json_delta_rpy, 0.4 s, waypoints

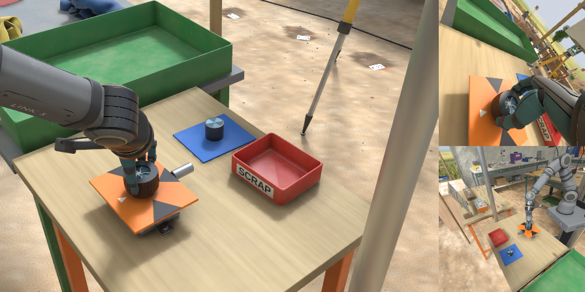R 464 95 76, 0 -1 -100, 54 84 -1, 49, tips 12 8 104, 18 69 105, 3 70 105. Base. Camera 332 -520 616, 32 72 -61, 92 -40 1

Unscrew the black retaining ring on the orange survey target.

{"arm": {"position": {"x": 0.1, "y": -2.8, "z": 0.0}, "rotation": {"roll": 0.5, "pitch": 0.0, "yaw": 59.6}, "grip": 0.43, "thumb": {"thumb_x": 1.1, "thumb_y": 18.2, "thumb_z": -1.9}, "index": {"index_x": -1.0, "index_y": -9.6, "index_z": -0.9}, "middle": {"middle_x": 1.0, "middle_y": -7.5, "middle_z": -1.0}}, "base": {"forward": 0.0, "left": 0.1, "turn_left": 0.0}}
